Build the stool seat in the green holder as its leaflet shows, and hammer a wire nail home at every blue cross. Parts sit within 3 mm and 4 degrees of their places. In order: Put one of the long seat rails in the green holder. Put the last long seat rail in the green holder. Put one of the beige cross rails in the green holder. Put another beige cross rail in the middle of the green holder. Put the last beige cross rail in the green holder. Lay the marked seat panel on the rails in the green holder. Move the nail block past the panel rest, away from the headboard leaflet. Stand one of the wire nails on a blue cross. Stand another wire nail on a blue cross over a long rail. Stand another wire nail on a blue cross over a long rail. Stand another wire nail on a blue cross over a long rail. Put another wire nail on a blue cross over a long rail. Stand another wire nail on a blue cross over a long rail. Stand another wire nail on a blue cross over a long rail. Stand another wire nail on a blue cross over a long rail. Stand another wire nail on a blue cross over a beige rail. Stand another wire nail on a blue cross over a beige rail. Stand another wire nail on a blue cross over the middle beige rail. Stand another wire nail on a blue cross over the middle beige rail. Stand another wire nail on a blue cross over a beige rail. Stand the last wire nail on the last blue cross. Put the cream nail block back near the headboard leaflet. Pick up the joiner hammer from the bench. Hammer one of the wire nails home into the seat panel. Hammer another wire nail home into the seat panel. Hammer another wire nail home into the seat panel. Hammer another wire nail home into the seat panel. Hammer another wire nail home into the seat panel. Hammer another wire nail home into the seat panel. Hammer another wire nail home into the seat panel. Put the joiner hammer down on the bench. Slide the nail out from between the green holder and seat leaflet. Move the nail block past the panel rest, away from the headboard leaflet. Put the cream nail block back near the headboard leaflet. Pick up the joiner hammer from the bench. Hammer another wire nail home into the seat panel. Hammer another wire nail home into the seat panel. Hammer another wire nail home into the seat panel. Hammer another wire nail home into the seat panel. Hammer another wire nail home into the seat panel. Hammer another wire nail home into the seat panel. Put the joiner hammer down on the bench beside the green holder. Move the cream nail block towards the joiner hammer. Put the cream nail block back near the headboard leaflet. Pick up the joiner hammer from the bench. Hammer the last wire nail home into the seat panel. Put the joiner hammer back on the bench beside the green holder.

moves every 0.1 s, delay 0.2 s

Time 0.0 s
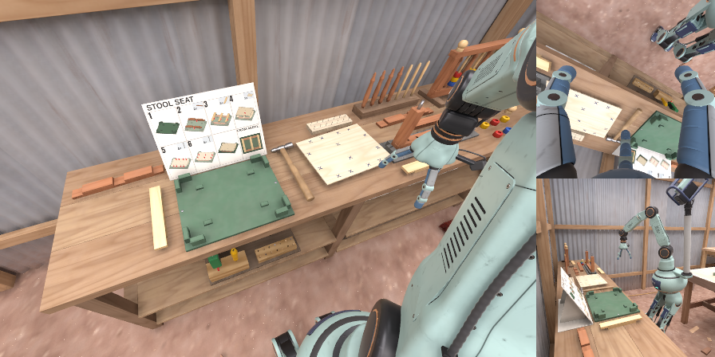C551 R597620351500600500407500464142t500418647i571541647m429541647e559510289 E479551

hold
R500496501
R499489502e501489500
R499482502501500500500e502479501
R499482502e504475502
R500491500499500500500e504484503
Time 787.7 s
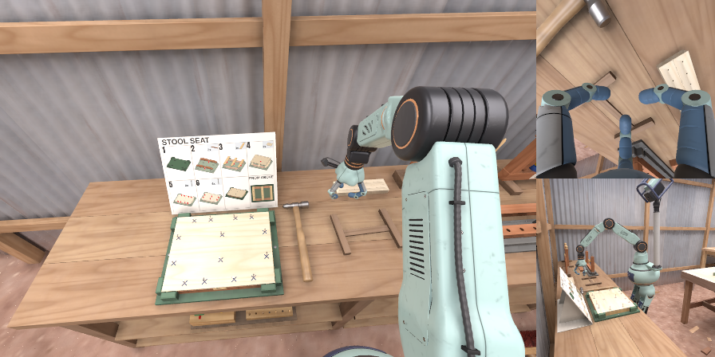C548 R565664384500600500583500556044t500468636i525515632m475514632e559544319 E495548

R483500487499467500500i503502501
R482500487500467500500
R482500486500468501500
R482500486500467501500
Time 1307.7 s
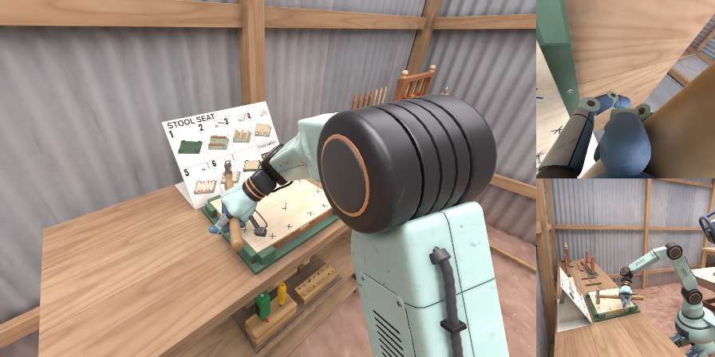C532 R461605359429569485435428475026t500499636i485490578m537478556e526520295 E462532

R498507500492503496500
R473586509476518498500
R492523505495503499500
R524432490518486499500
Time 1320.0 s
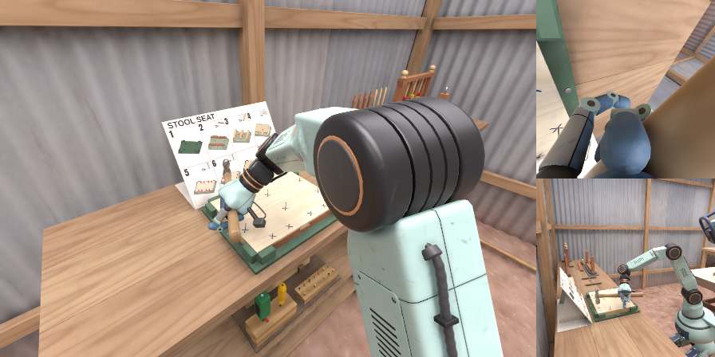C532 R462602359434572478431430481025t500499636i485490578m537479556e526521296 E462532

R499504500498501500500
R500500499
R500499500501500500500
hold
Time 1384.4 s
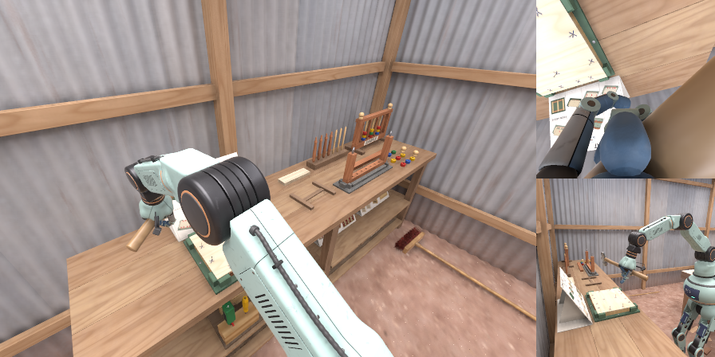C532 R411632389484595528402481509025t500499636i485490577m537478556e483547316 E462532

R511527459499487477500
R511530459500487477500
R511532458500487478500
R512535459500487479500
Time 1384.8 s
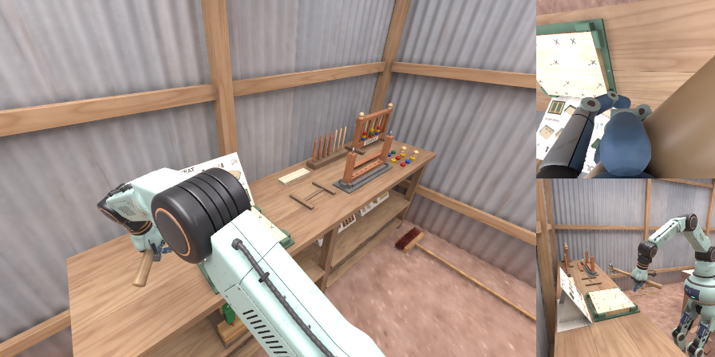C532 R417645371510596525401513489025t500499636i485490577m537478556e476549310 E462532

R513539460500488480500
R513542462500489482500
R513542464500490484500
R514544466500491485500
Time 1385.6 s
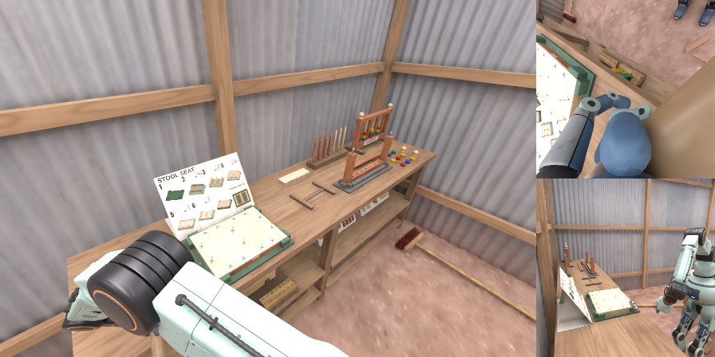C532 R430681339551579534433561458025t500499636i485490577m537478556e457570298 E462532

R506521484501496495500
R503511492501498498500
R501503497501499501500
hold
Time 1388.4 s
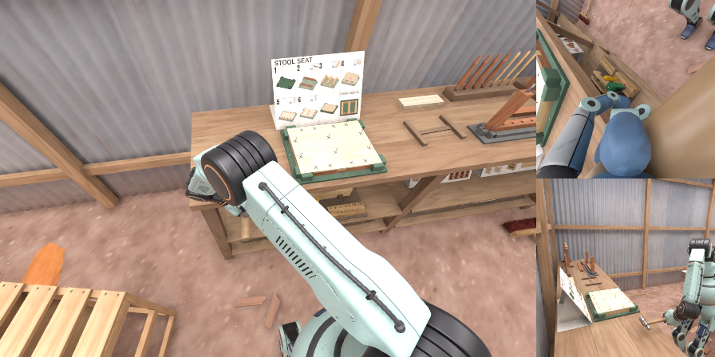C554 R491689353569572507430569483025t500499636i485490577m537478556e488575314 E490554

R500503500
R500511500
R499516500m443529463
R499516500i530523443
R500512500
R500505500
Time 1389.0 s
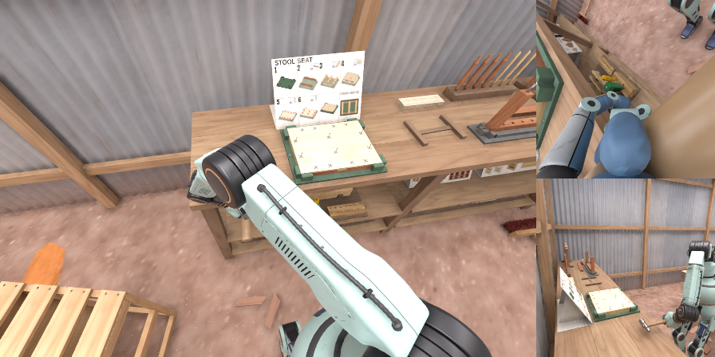C554 R491693353570572507430569483025t500499636i485490577m537478556e488579314 E490554

hold
hold
R499499500
R499501500
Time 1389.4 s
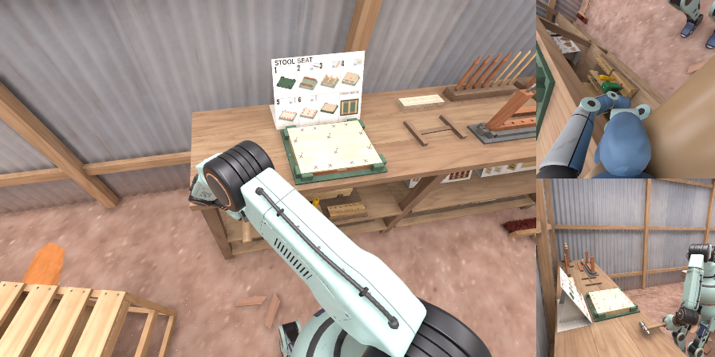C554 R491697353569572507430569483025t500499636i485490577m537478556e487582314 E490554

R500503500
R500504500
R499504500
R499504500
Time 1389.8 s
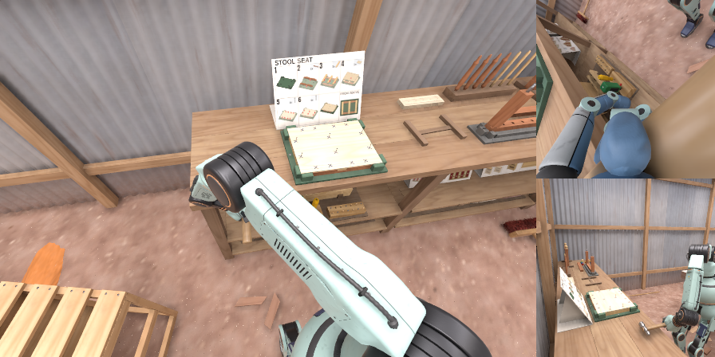C554 R492698353569572507430569483025t500499636i485490577m537478556e487583315 E490554

R500505500
R500505500
R499504500
R499504500
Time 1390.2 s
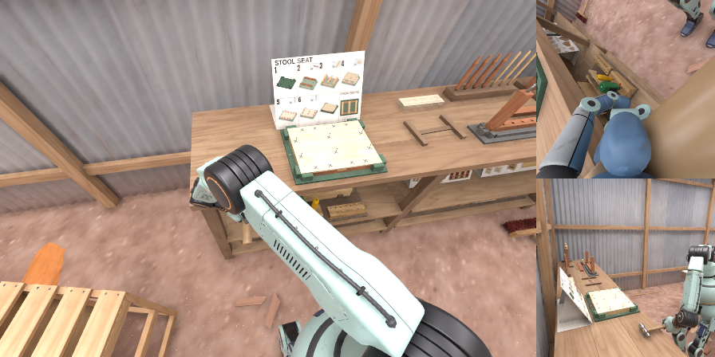C554 R492700353569572507430569483025t500499636i485490577m537478556e487585315 E490554

R500504500
R500505500
R500499500502500501500
R500497500501500501500
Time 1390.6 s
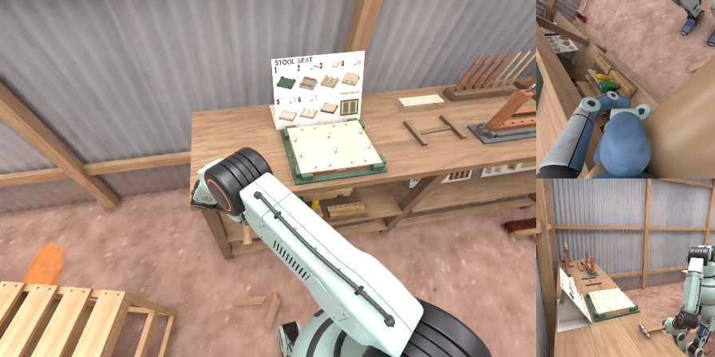C554 R491702353569572508430570484025t500499636i485490577m537478556e487587315 E490554

hold
hold
hold
hold
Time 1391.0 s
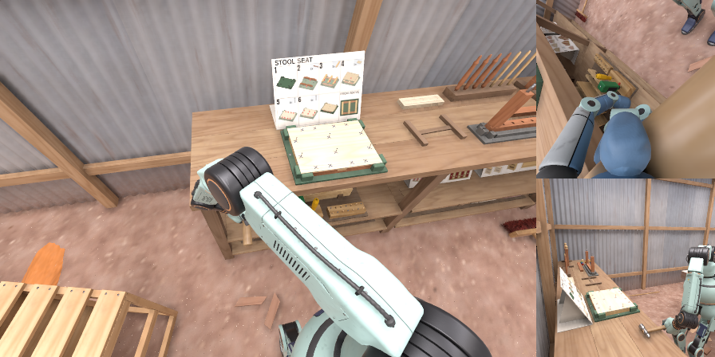C554 R491702353569572508430569484025t500499636i485490577m537478556e487586315 E490554

R499499500501500501500
R499501500
R499502500
R500503500
R500503500
hold
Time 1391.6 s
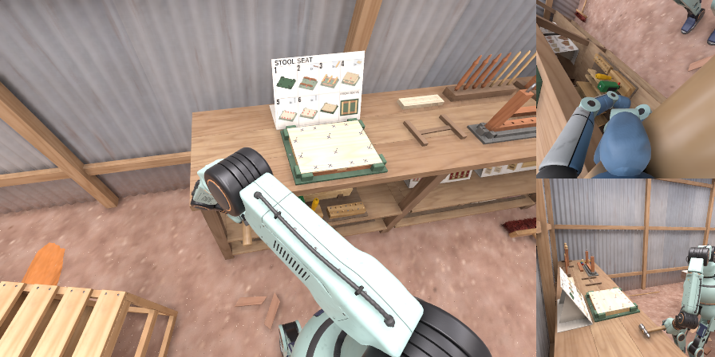C554 R491702353569572508430569484025t500499636i485490577m537478556e486587315 E490554

R500501499
hold
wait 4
R500501500497500499500t500503501i506507448m470518465
Rt500511502i494499465m494504484
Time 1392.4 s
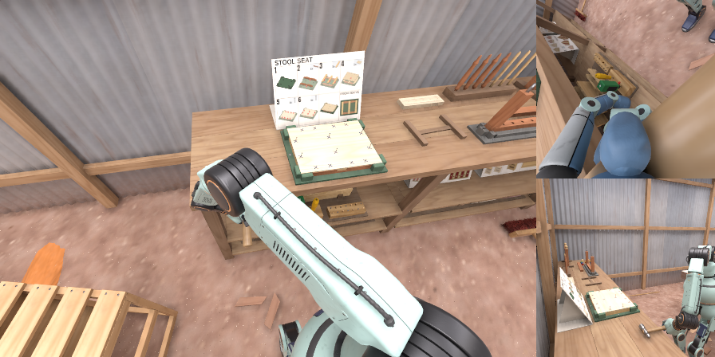C554 R491703353569572509429569485025t500499636i485490577m537478556e486587315 E490554

Rt500525498i483491509m500499539
Rt500529494i498500552m463518592
R501501500i531520571m446528594
Ri536524556m444532571
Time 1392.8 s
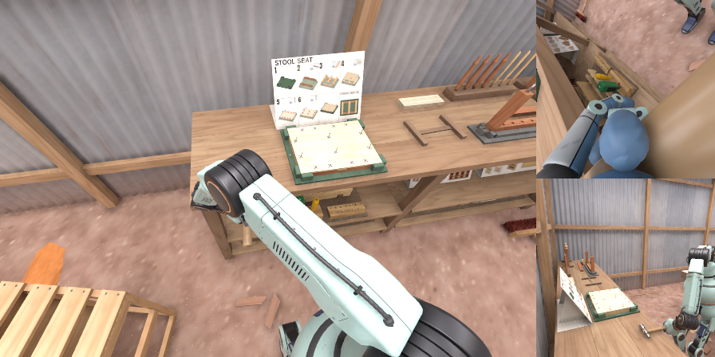C554 R491703353569572508430570485040t500510638i477486582m540476561e486588315 E490554

R500501500499500500500t500520486i539523535m448530545
Rt500523483i527512517m457522530
Rt500524482i522505511m460520526
R501500501t500525481i521503509m459522525
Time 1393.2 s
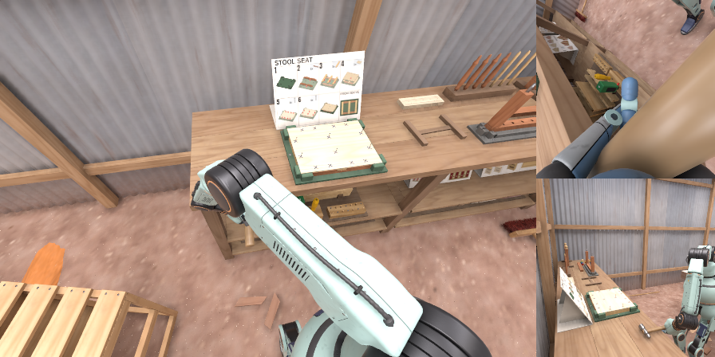C554 R491703353569572508430569483030t500512645i480507641m533487626e486588315 E490554

R501499501t500526479i522502509
R501499501t500526478i523502510m460519526
R502499501t500526477i523501510m455518527
Rt500528474i527501511m456518527
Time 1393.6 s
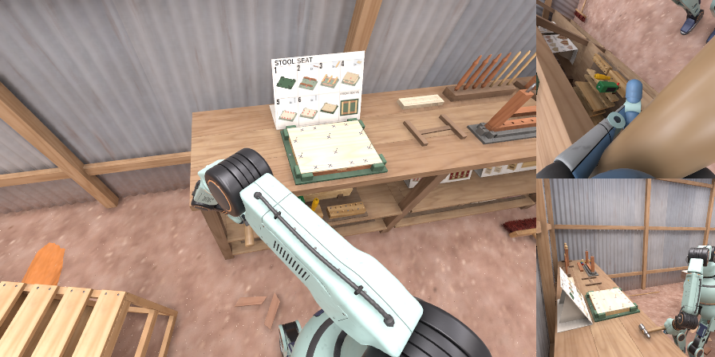C554 R491703353569572508430569483032t500515644i482513642m533492625e487587315 E490554

Rt500527474i531500512
Rt500526475i537496514m457518528
Rt500525475i546499516m458519528
Rt500525474i546497516m463516525
Rt500524475i553499516m464517525
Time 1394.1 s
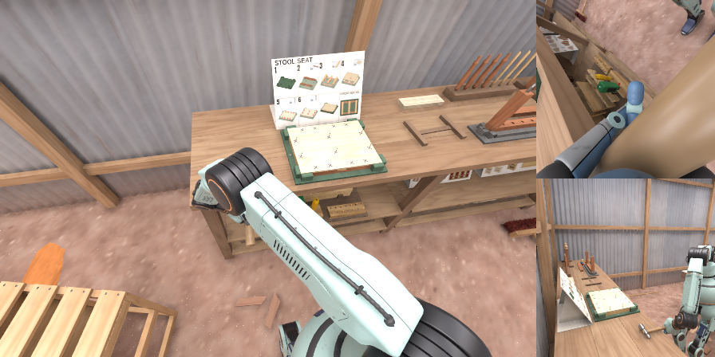C554 R492703353569572508430569483033t500518642i482514640m533494625e487587315 E490554

Ri554497515m459520527
Rt500523475i559497515m465517525
Ri541498516m466518524
R501500499t500522476i530501515m465517524
R502499497t500516484i526502514
R503499494t500511489i523501513m466518524
R502500492t500506494i525502513m460521526
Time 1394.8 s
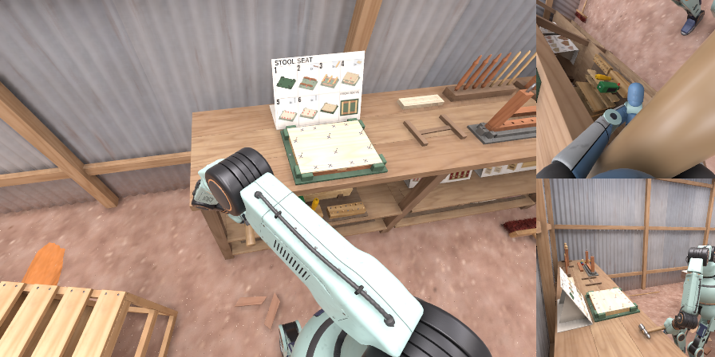C554 R492703353569572507430569483032t500518641i482515639m531496625e487587315 E490554

R501500492i521501512m465518524
R502500492i523502512m467518523
R501500494t500511491i519500510
R501500497t500509493i522502511m462518523
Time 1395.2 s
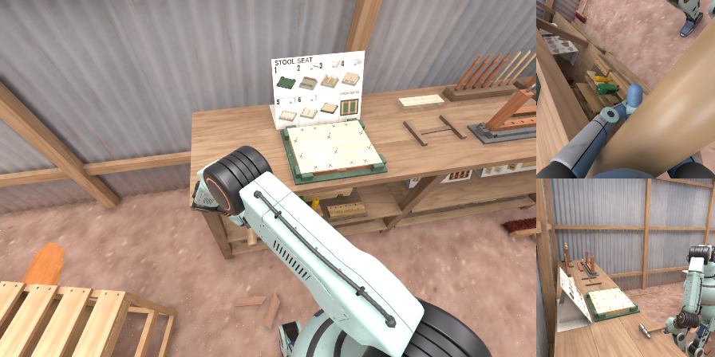C554 R493702350569572507430569483028t500515642i483516641m528497628e486585314 E490554

Rt500512489i518499510m468518521
Rt500511491i522502511m468518522
R500500500i518499509m462519524
Rt500511491i522501510m467517522
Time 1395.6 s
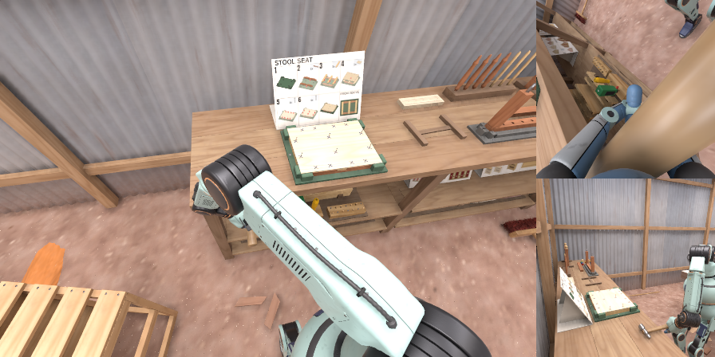C554 R493702348569572507430569483028t500515642i483517643m527496628e486584314 E490554

Ri517498509m466521522
Ri521501510m462520523
Ri517498509m468518522
Rt500505495i520500509m474519519
Rt500483509i533508512m456527524
Rt500450516i554521511m434540524
Rt500422509i561525502m423543514
Rt500419494i548520494m435532498
Rt500447489i532509494m459517493
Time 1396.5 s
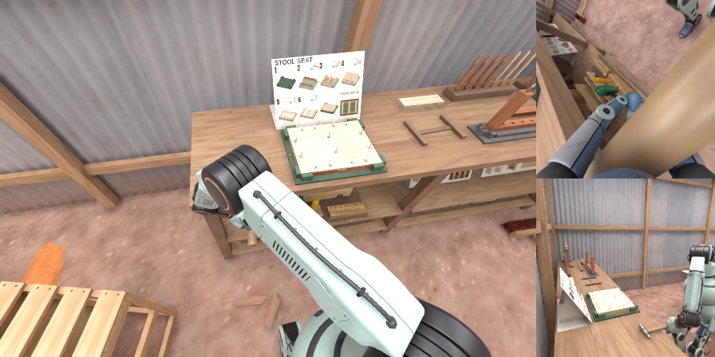C554 R493702348569572507430569483016t500495652i511526654m499515648e486584314 E490554

Rt500476492i524503494m477506494
Rt500493497i515501496m489500497
Ri510500497m495498499
R496496500m498498500
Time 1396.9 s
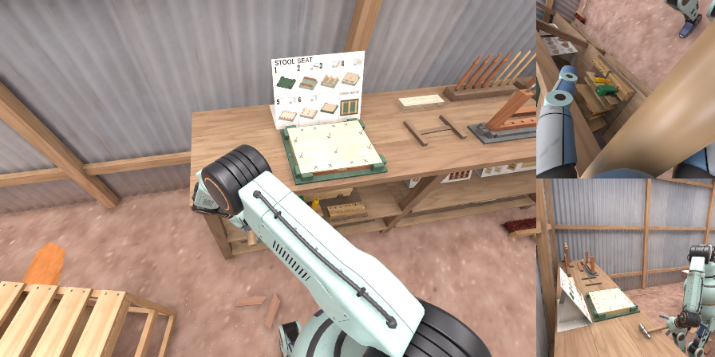C554 R493702348569572507430569483142t500417648i560543649m434546647e486584314 E490554

R488489499t500501500i503499499m499498500
R482483498i502499500
R478479498i501499500
R476478498t500501500m500499500
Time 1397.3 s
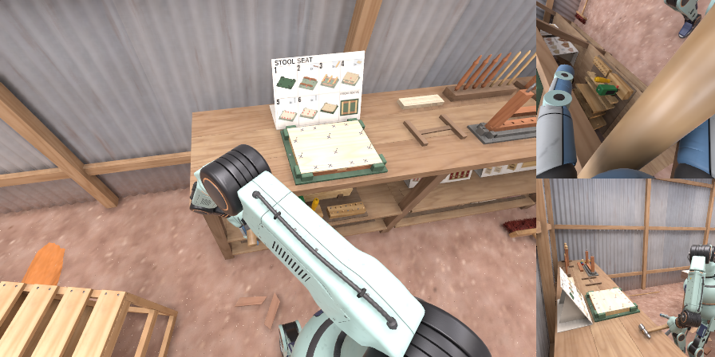C554 R491700348569572507430569483142t500416647i569543646m429543646e485583313 E490554

R476477497i500499500
R477476497
R479475498i501499500m500499500
R482471499
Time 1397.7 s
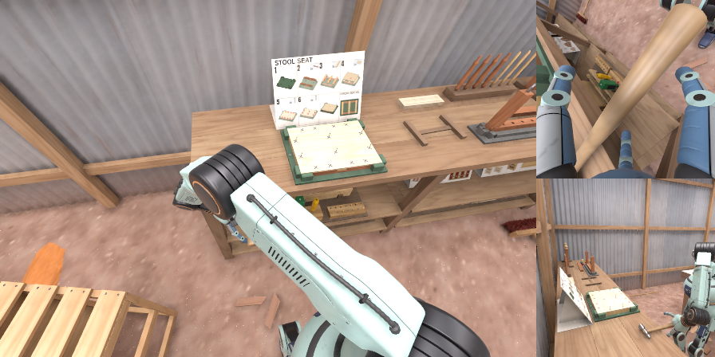C554 R481691347569572507430569483142t500417647i570542646m429542646e482579309 E490554

R486465499
R490465499
R493471499m499500500
R496482500
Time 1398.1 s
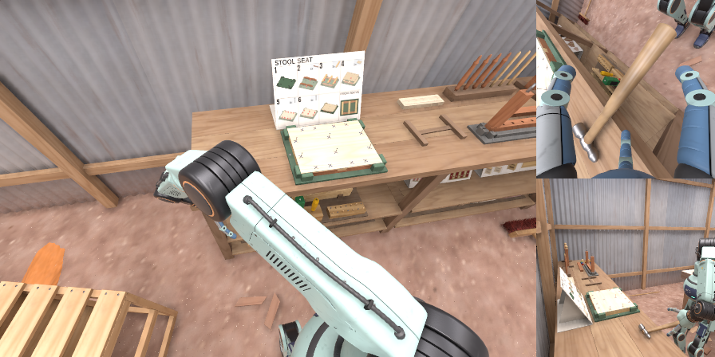C554 R473678346569572507430569483142t500418647i571541646m430541646e481572306 E490554

R498494500
R499499500
R500500500
hold
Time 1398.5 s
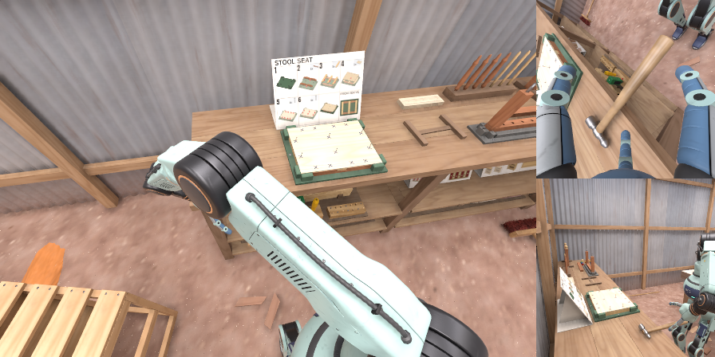C554 R471669346569572507430569483142t500418647i571541646m429541646e482567304 E490554

hold
R500492502
R499483504
R499474506
R499468507
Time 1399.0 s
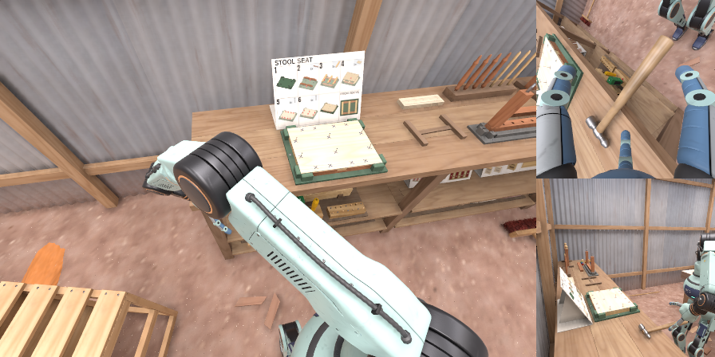C554 R471668346569572507430569483142t500418647i571541646m429541646e482567304 E490554

R499466507
R499469507
R499475506
R499482504
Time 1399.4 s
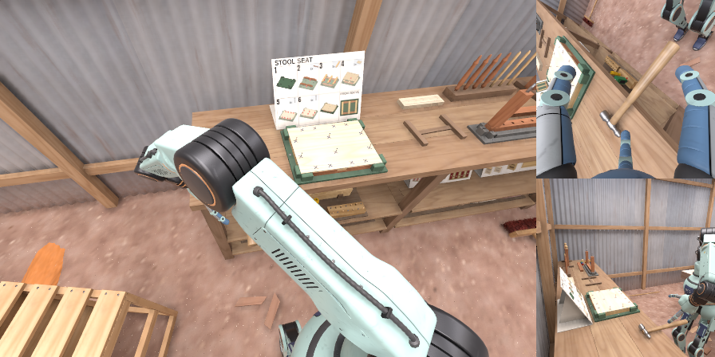C554 R470655349569572507430569483142t500418647i571541646m429541646e485559303 E490554

R499491502
hold
hold
Rt500500499
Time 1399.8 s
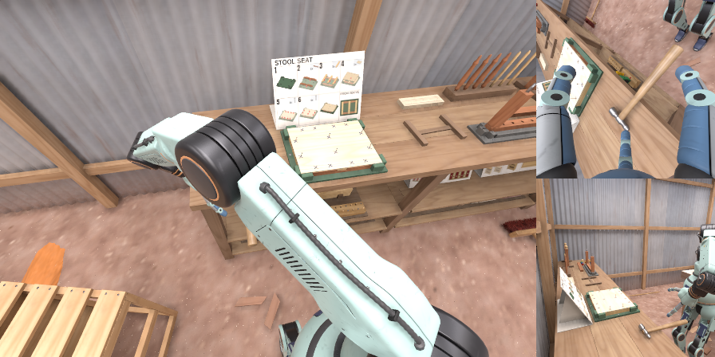C554 R470647351569572507430569483142t500418647i571541646m429541646e486556303 E490554

Rt500496497i504502498m496502498
Rt500486491i512507493m488507493
Rt500478486i520511487m480511487
Rt500480486i520512484m480512484
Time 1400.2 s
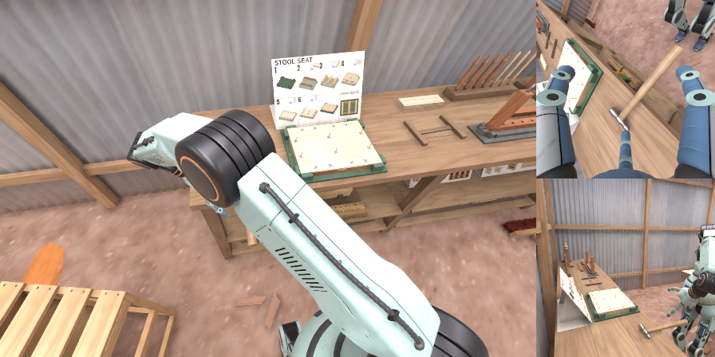C554 R470647351569572507430569483142t500416645i573542646m427542646e486556303 E490554

Rt500486489i514508488m486508488
Rt500493493
hold
hold
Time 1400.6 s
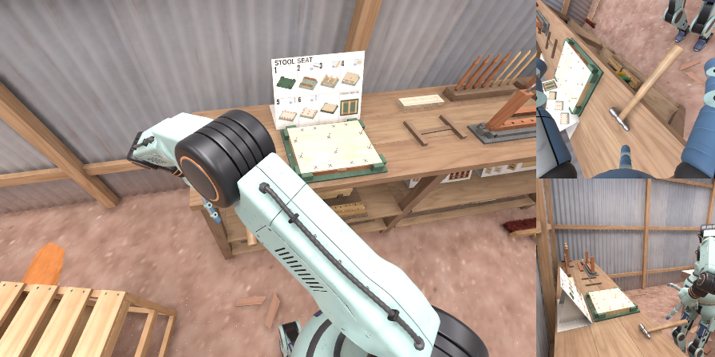C554 R470647351569572507430569483142t500393630i593554630m406554631e486556303 E490554

R503490501500502500500
R507481502502505501500
R517484506505512502500
R527493510508520503500
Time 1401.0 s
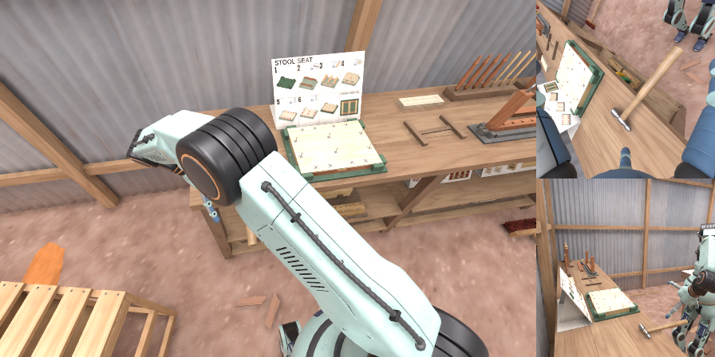C554 R471644351569572506429569485142t500391627i595555629m405555629e487555303 E490554

R534499512509526504500
R538501512510529504500
R538502510511530503500
R537502509511530502500
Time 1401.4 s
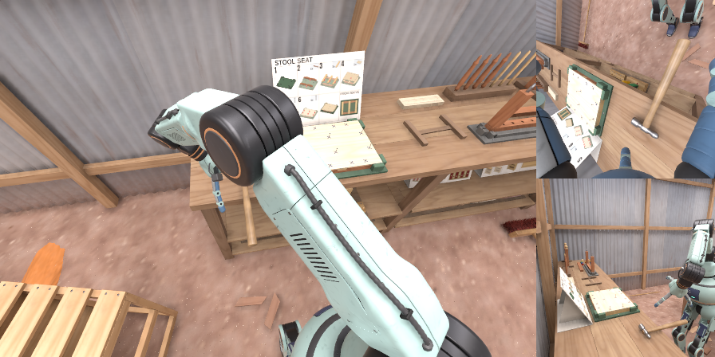C554 R483641355565576493426565517142t500391627i595555629m405555629e495550307 E490554

R537501507511530502500
R536500506510530501500
R536500504510531500500
R536500504510531500500
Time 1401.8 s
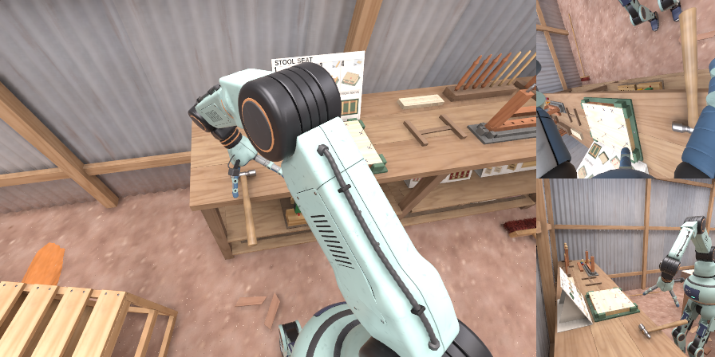C554 R499642358556580479442556558142t500391627i595555629m405555629e506545313 E490554

R534500502509530499500
R533499501508530498500
R533499500508531498500
R533498500508531498500
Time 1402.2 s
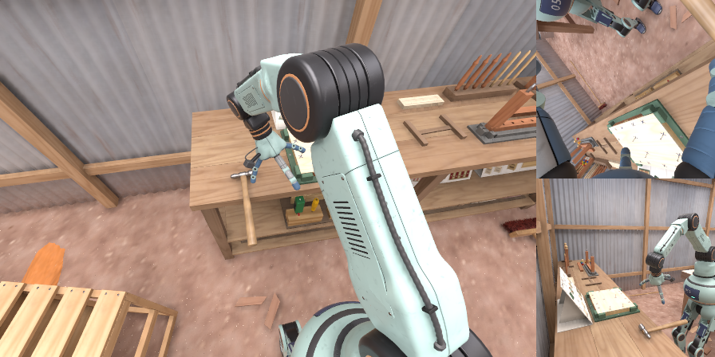C554 R514642359543584467477546586142t500391627i595555629m405555629e518541316 E490554

R531498499507530497500
R530498498507531496500
R530498497506531496500
R529498497505531496500
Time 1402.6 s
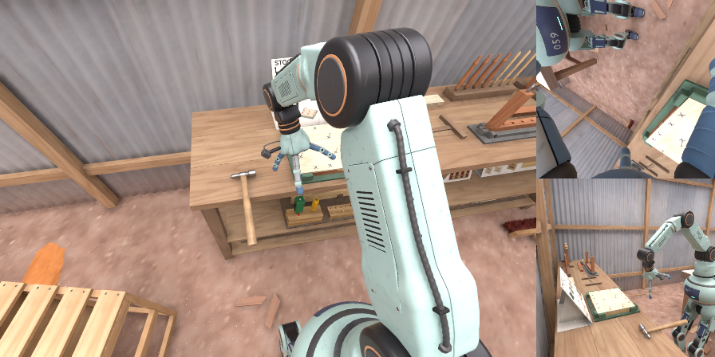C554 R526642359531586460516537592142t500391627i595555629m405555629e530537317 E490554

R529498496505531496500
R527500495505529496500
R521513496504523497500
R514526498502516498500
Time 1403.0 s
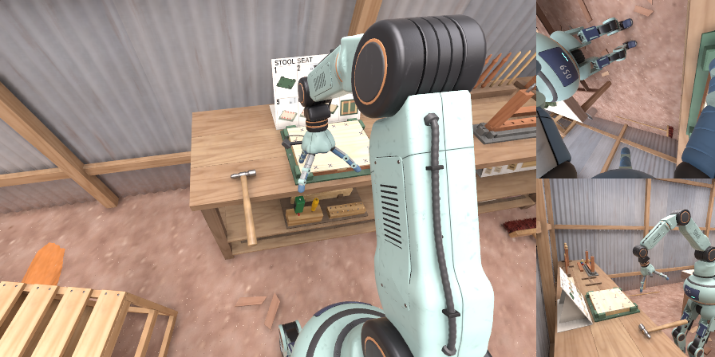C554 R540641358514589457564526573142t500391627i595555629m405555629e540533317 E490554

R506528499
R501522500500502499500
R500512500
R500503500
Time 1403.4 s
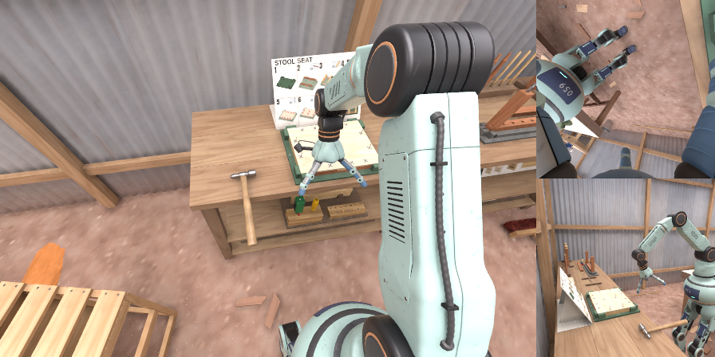C554 R545651357507590457578522559142t500391627i595555629m405555629e545535319 E490554

hold
hold
hold
B505497500
B514493500
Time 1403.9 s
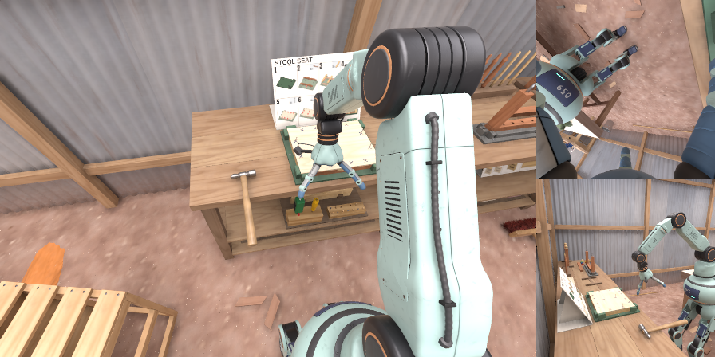C554 R545653357508590457578522559142t500391627i595555629m405555629e545537321 E490554

B524487500
B533482500
B541478501
B548474501
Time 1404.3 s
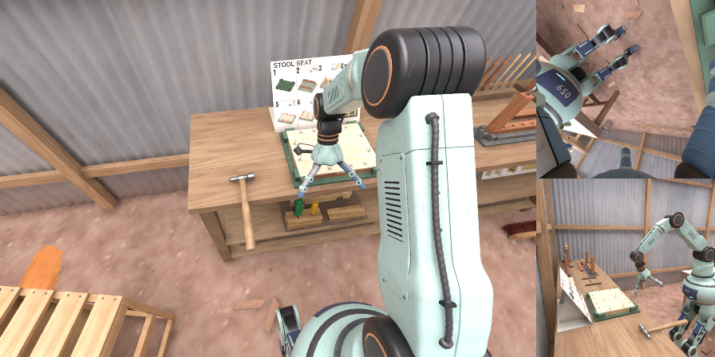C554 R545652357508590457578521559142t500391627i595555629m405555629e546537321 E490554

B553471500
B556470500
B558469501
B558469501
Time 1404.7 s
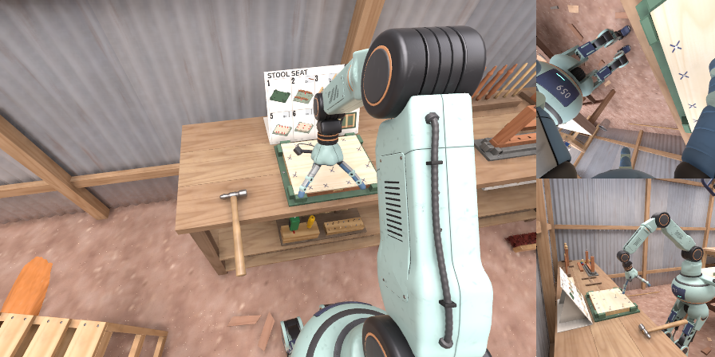C554 R545652357508590457578522559142t500391627i595555629m405555629e545537321 E490554

B555470500
B552472500
B547475501
B540479501
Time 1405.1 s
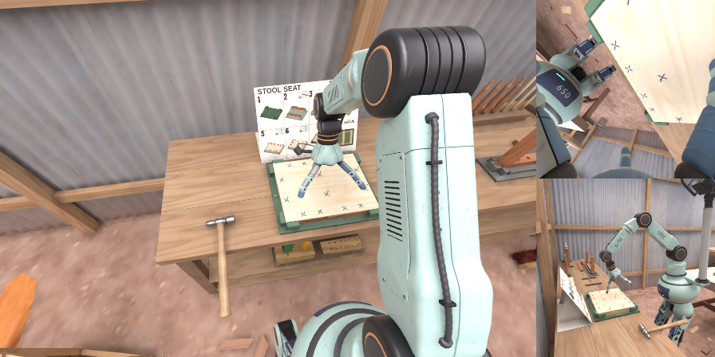C554 R545653357508590457578522559142t500391627i595555629m405555629e545537320 E490554

B532483500
B524487500
B514492500
hold
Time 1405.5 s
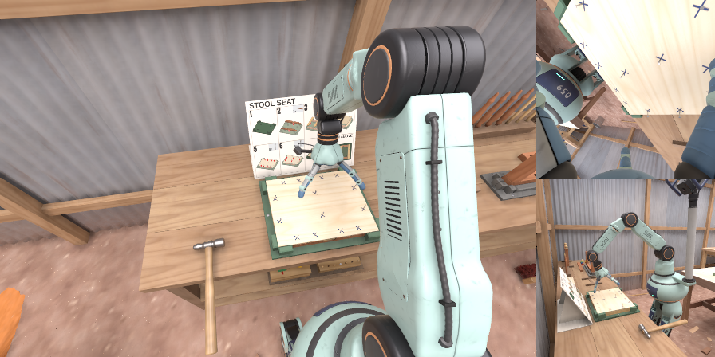C554 R545653356508590456578522559142t500391627i595555629m405555629e545537320 E490554

hold
hold
hold
hold
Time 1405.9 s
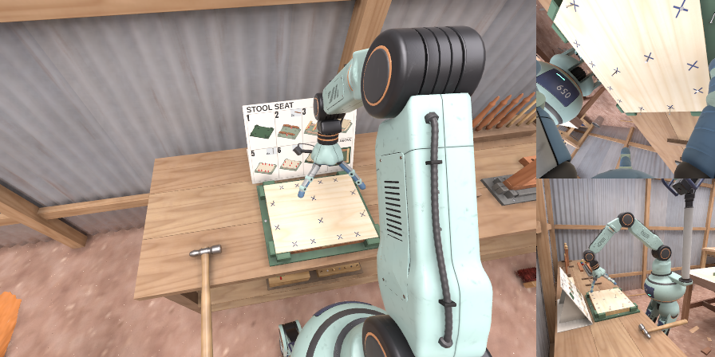C554 R545653357508590457578522559142t500391627i595555629m405555629e545537321 E490554

hold
hold
R499509502
R499519505
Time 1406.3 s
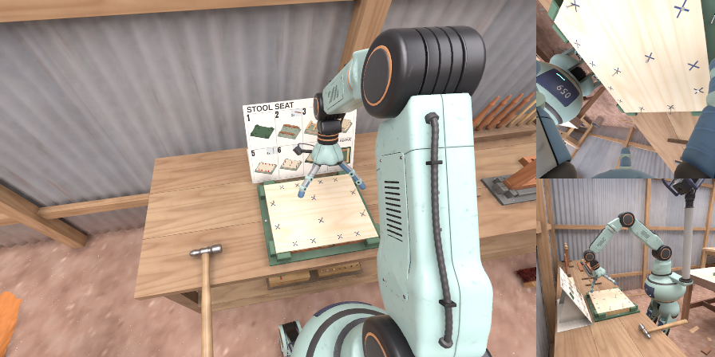C554 R545653357508590457578522559142t500391627i595555629m405555629e545537320 E490554

R499524507
R499524506
R499522506
R499518505
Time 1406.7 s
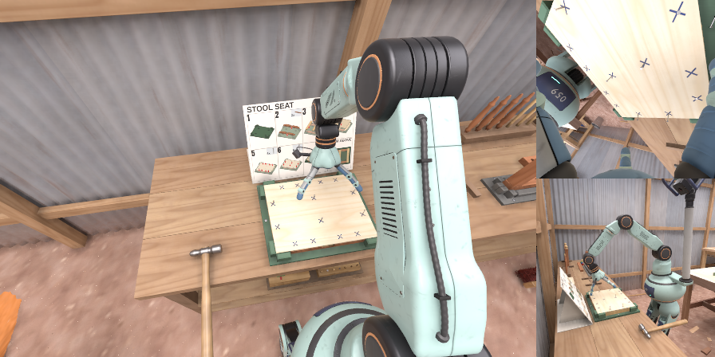C554 R545659358508590456578522559142t500391627i595555629m405555629e545542324 E490554

R499511503
hold
hold
hold
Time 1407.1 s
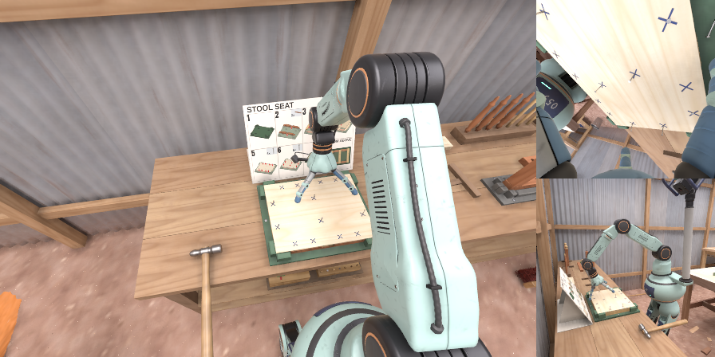C554 R544667360508590456578522559142t500391627i595555629m405555629e544548328 E490554

hold
R499505500
R499509499
R498511499
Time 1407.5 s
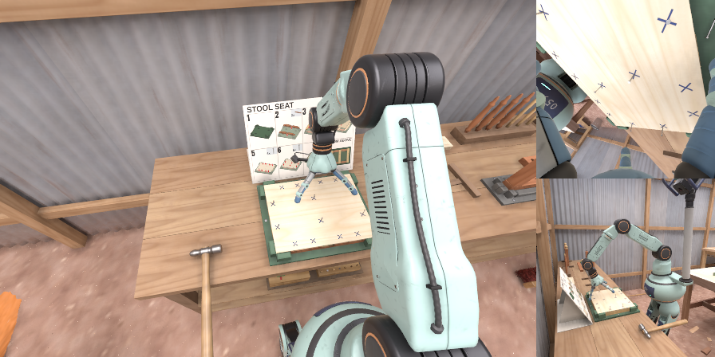C554 R544667361508590457578522559142t500391627i595555629m405555629e544548328 E490554

R498510499
R499509499
R500507499
R500506498
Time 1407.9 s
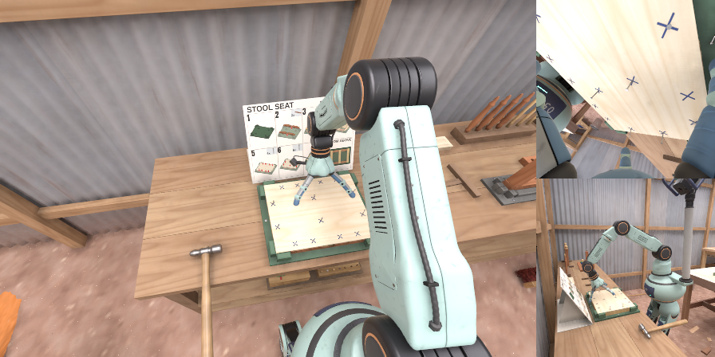C554 R543671360508590457578522559142t500391627i595555629m405555629e544550329 E490554

R500506498
hold
hold
hold
